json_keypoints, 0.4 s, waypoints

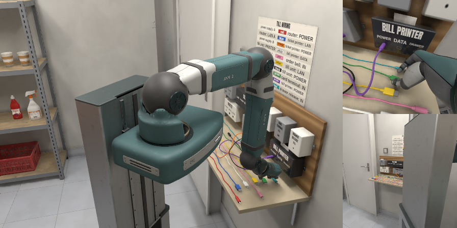R 201 497 911, -30 40 -87, 80 60 0, 13, tips 15 27 124, 15 66 126, 6 44 74. Base. Camera 452 -522 1664, -53 74 -41, 82 57 -3
{"arm": {"points": [237.1, 448.7, 1015.1, 188.2, 487.2, 911.2, 214.4, 506.8, 911.3], "thumb": [14.7, 27.2, 124.5], "index": [15.0, 66.2, 125.6], "middle": [6.3, 43.7, 74.2]}, "base": [0.0, 0.0, 0.000]}

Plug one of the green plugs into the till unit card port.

{"arm": {"points": [233.4, 450.8, 997.0, 184.3, 489.4, 893.2, 210.5, 508.9, 893.3], "thumb": [14.8, 27.1, 124.5], "index": [14.5, 65.9, 125.1], "middle": [6.1, 43.6, 73.5]}}
